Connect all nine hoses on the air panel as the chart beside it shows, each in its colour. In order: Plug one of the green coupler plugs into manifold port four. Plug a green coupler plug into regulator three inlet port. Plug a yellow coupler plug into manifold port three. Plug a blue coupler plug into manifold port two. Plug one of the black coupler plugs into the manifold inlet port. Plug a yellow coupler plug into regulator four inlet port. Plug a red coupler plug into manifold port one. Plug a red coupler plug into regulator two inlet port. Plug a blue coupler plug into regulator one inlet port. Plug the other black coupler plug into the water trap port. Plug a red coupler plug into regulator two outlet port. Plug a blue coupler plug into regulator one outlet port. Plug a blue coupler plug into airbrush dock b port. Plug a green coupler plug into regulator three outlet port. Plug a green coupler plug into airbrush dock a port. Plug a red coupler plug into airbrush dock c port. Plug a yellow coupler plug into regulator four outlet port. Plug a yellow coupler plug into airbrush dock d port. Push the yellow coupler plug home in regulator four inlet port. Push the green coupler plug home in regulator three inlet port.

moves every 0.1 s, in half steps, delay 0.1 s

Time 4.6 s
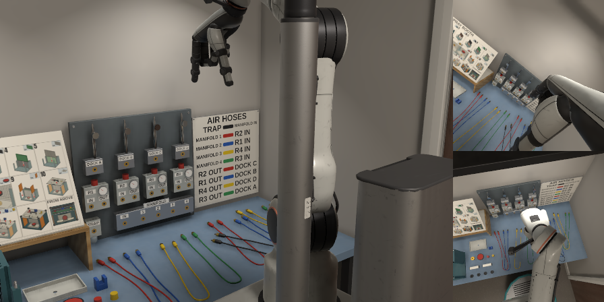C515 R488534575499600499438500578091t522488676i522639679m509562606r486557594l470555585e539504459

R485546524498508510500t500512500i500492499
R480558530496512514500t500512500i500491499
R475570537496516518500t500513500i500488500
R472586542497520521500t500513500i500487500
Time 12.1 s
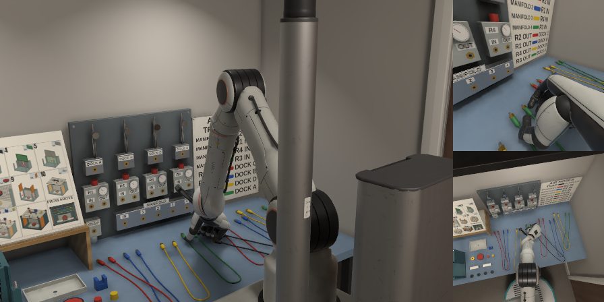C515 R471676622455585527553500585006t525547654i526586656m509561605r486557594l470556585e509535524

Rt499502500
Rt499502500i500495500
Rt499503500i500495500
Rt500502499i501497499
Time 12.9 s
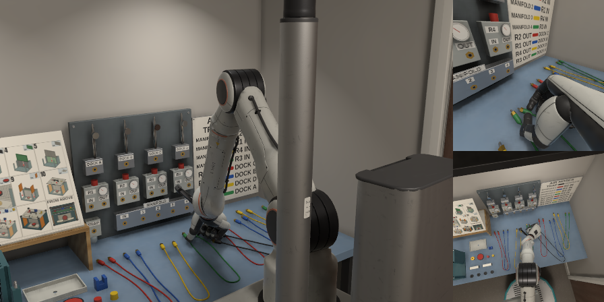C515 R471676622455585528553500585000t525552653i526579655m509562601r486557590l470556581e509535525

Rt501510496m500500496r500500496
Rm500500496r500501496l501501497
Rt501511496i502490495m500500496r500501496l500501497
hold
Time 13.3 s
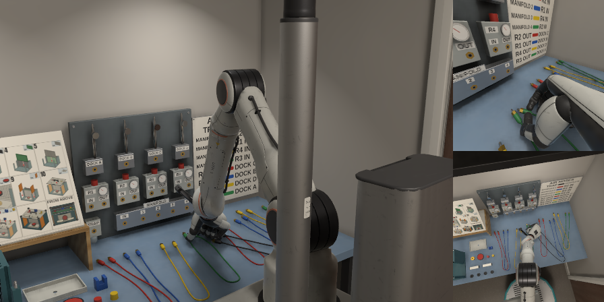C515 R471676622455585528553500585000t524552653i526579656m509562596r486557586l470557578e509535525

Rm500500496r499501496l500501497
hold
Ri501489495m500501497r499501497l500501497
R501496498
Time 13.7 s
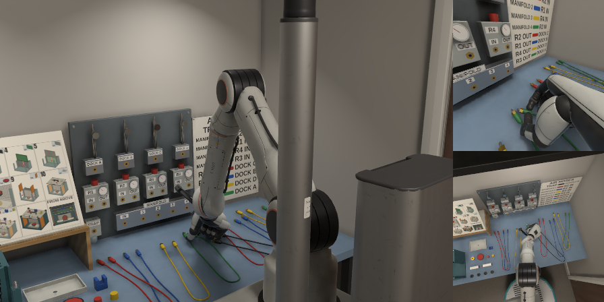C515 R471676622455585528553500585000t524552653i527579656m509562591r486558581l469559574e509535525

R501490498m500502498r500502499
R501482498t502510496i502490495r500502499
R503470499t501507498i501493497r500502499
R502458501500502500500t501505499i501495498
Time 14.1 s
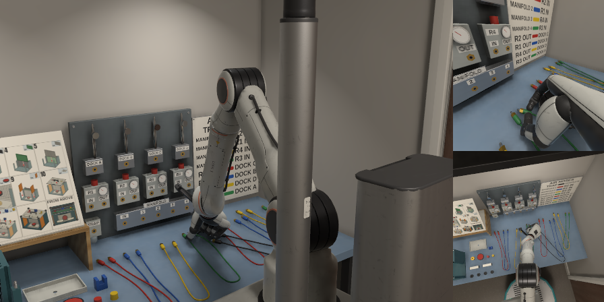C515 R471673622455585528553500585000t524552654i526578657m509564589r486560580l469559572e510533523

R500448504500508500500t501505498
R496448514500516500500t501506498i501494497
R497454531500524500500t501507497i501493496
R497462545500528500500t502508496i502492495
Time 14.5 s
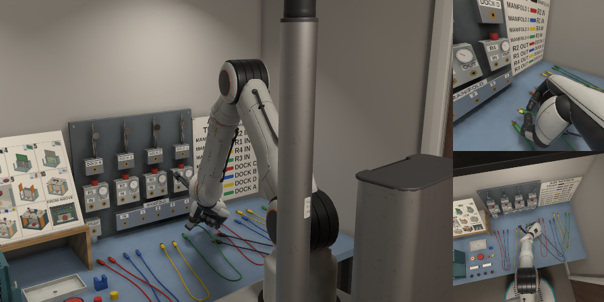C515 R471663624457585532560500580000t524552655i526578657m509564589r486561579l469559572e510529518

R496476557500530500500t502510496i502491495
R498492567501532498500t502511495i502489494
R499508565501528498500t502512495i502488494
R495516555500518500500
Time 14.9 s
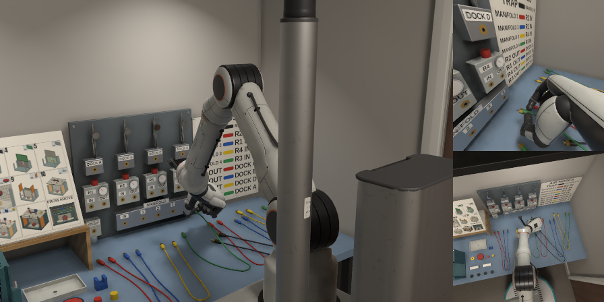C515 R472659638466585541577500564000t524552655i526578657m509564589r486561579l469559572e505536523

R493516545502510501500t502512494
R488514536
R489508524
R491502516
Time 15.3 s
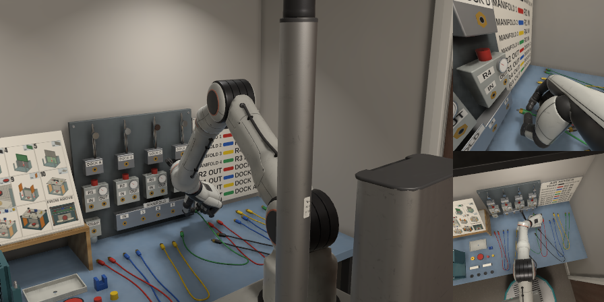C515 R470663648468585543581501559000t524552655i526578657m509564589r486561579l469559572e503543528

R495498506t502510495i502490494
Rt501507497i501493496
Rt501505498i501495497
hold
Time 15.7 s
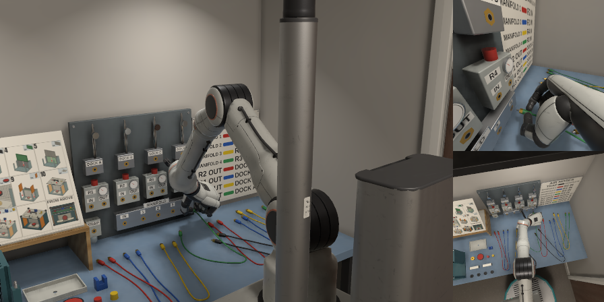C515 R469663649468585543581500559000t524552655i527578657m509564589r486561579l469559572e502544529

R500498500
hold
R501498498
hold
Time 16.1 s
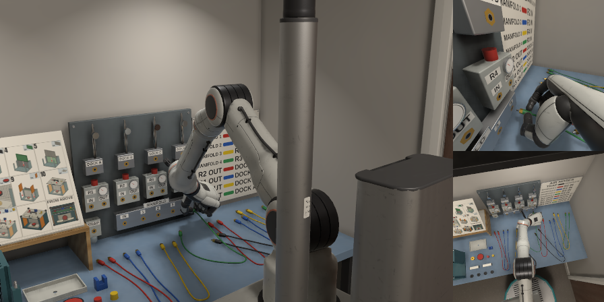C515 R469663650468585543581500559000t524552655i527578657m509564589r486561579l469559572e502544529

hold
hold
hold
hold
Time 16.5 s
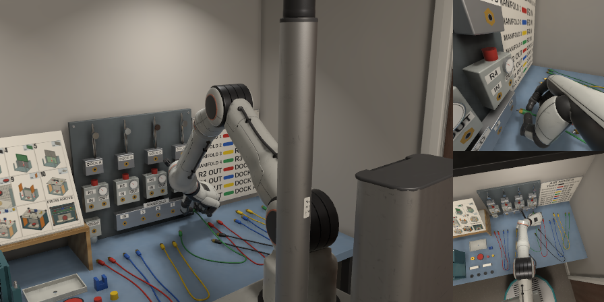C515 R469663650468585543581500559000t524552655i527578657m509564589r486561579l469559572e502544529

R498502505498504499500
R495504511497506497500
R494506513497506497500
R495504511498506499500t501507497i500493496
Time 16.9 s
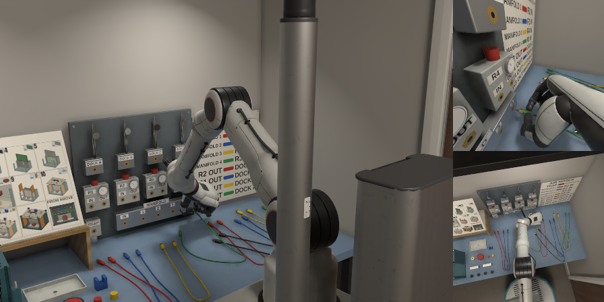C515 R468664651471586543582500557000t524552655i527578657m509564589r486561579l469559572e501548530

R497500507498506499500t501506497i500494497
R497498503498506499500i501495497
R497496503t501505497
R497498503
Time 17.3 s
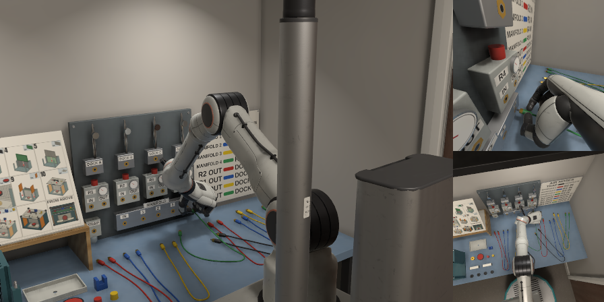C515 R467665653473586542585500553000t524552655i526578657m509564589r486561579l469559572e500550531

R498498505
R498498504
R499498502
Rt502507498i501494497
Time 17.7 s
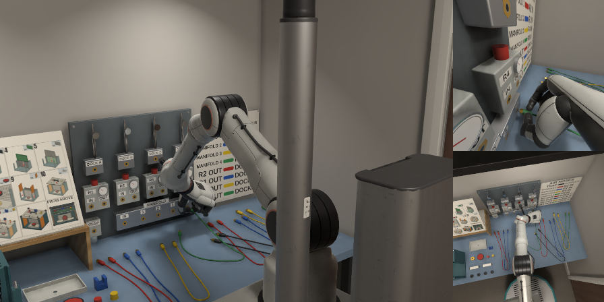C515 R466665654473587542585500553000t524552654i526578657m509564589r486561579l469559572e499551532

Rt502508497i501492496
Rt502509496i501491495
Rt503512495i502488494
R498494499t504518491i504483490m500500501r499500500l500500501
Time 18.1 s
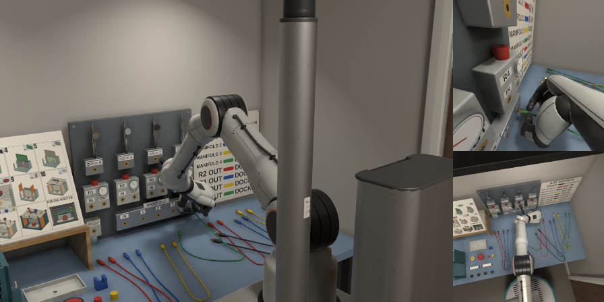C515 R466665654473586542585500553000t524552654i526578657m509564589r486561579l469559572e499551532

R496492498t504519490i504482489
R496492498t504520490i504481489
R496492500l501500500
R495492502m500500499r500501499
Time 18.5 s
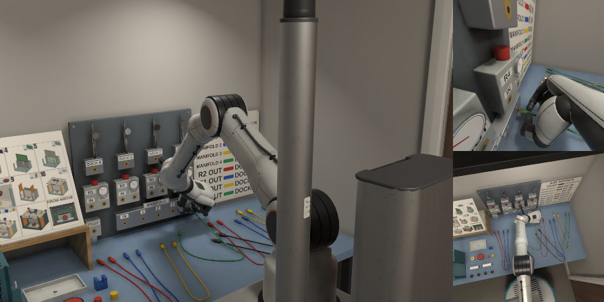C515 R466664654473587542585500553000t524552655i526579657m509564590r485561580l468559573e499551531

hold
R493494506
R492494507
R490494508
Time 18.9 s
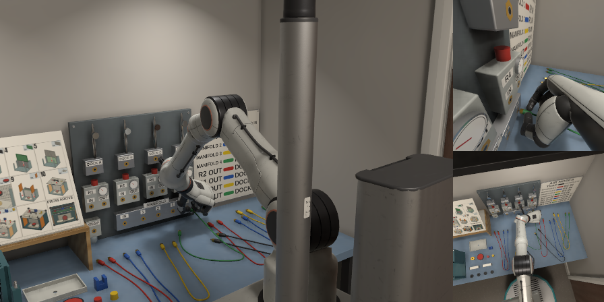C515 R466664654473587542585500553000t523553655i526579657m509564589r485561579l469559572e499552532

R490494508
R489494510
R488494512
R490494508
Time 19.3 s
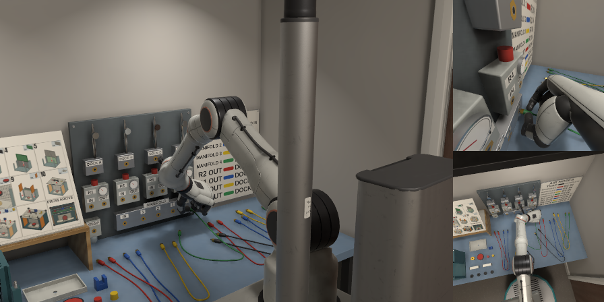C515 R465664655473587542585500553000t523553655i526579658m509564589r485561579l469559572e499553532

R491492505
hold
hold
hold
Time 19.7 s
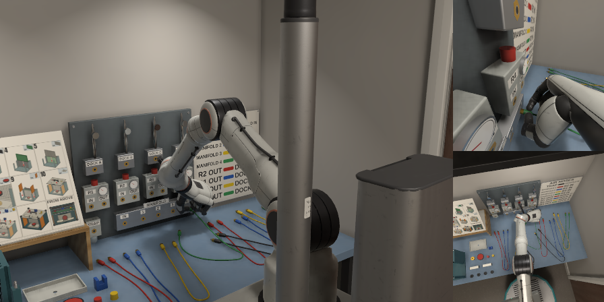C515 R465664656474587542585500553000t522553654i526579658m509564589r485561579l469559572e498553532

R495492502
R496492498
R497494497
R501494494
hold
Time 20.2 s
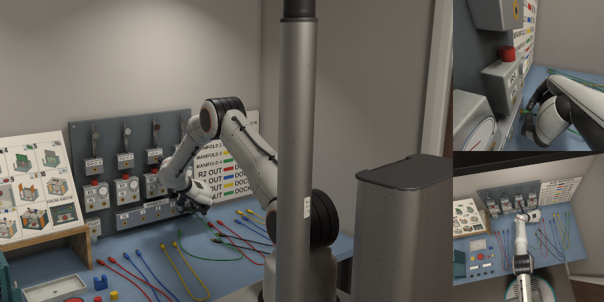C515 R465664655473586542585500553000t523553655i526579658m509564589r485561579l469559572e499552532

hold
R501496498
hold
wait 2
R501498498
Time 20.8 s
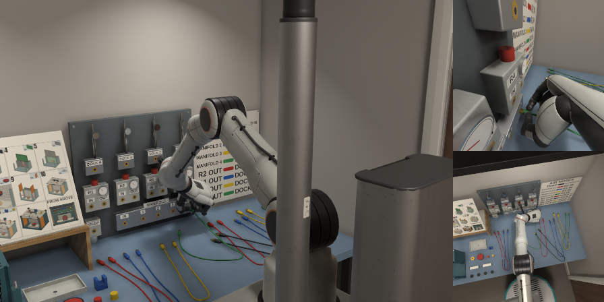C515 R465664655473587542585500553000t523553655i526579658m509564589r485561579l469559572e499552532

hold
hold
hold
Rt504518491
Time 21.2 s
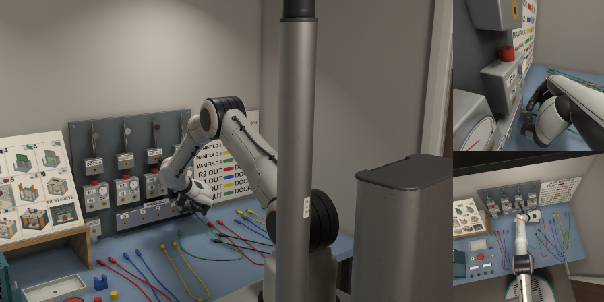C515 R465664655473586542585500553000t523553655i526579658m509564589r485561579l469559572e499552532

Rt502509496i502490495
Rt500499500i500499500
Ri500501500r501500500l499500500
Rt500498500i500502500
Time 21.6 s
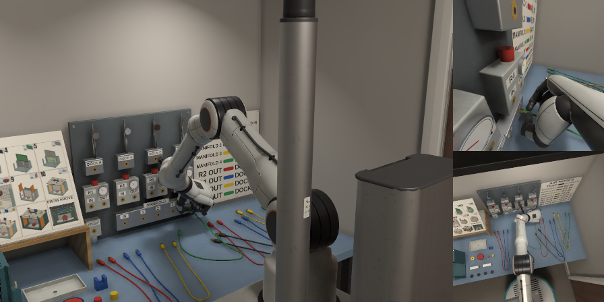C515 R465664655473586542585500553000t523552655i526579658m509564589r486561579l468559572e499552532

Rt500498500i500503500
Rt500496500i499504500
Rt501492500i499509499m500498507r499497504l502498505
Rt501494500m500497510r499497509l501499505
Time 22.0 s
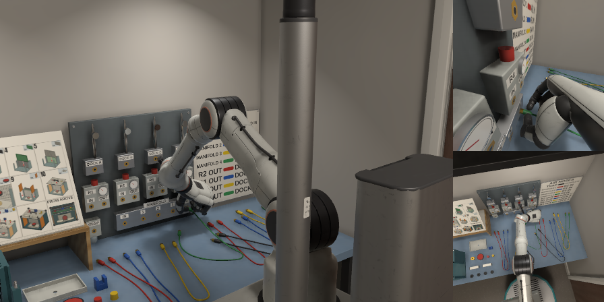C515 R465664655473586542585500553006t523547655i525585658m509563590r486560581l468559574e499552532

Rt501497500m500499512r499499507l501499504
Rm500500509r500499504l502497505
Ri500499500r500500503l502497505
Rm500500503r500500503l501499505
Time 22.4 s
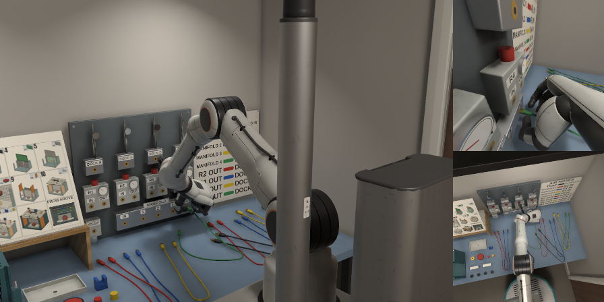C515 R465664655473586542585500553010t524544655i525590657m509561604r486558589l470555581e499552532

R506494492r500500503l500500503
R510488483r500500503l500500502
R513482471
R516480459r500499502
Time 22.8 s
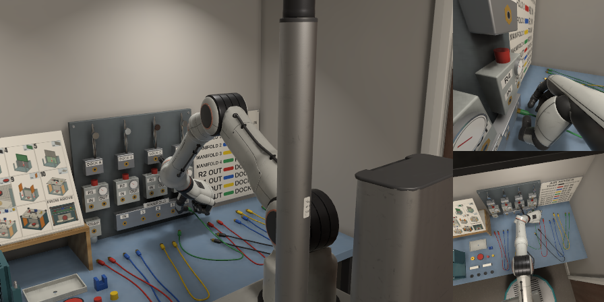C515 R467662652473586543585500553010t524544655i525589657m509561605r486558593l470555584e500548530

R506478448500502500500
R489476436500504500500
R473484424502516501500
R461498417504532502500
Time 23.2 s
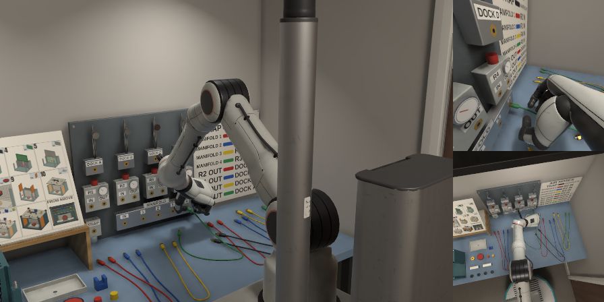C515 R465658638475585546588500548010t524544655i525589657m509561605r486557594l470555584e498540522

R458514422505538502500
R463526435505538502500
R476536456504530502500
R488544477502522501500
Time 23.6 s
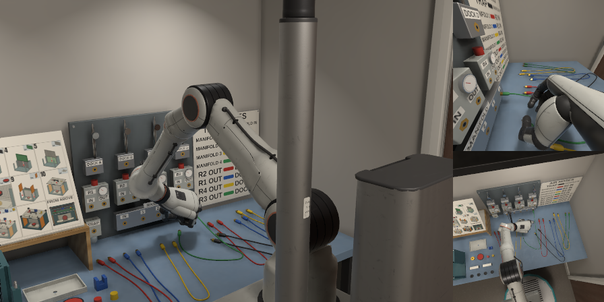C515 R458662625487582555597500523010t524544655i525589657m509561605r486557594l470555584e488545519

R496542489502514501500
R499530497
R501516498500502500500
R503506499
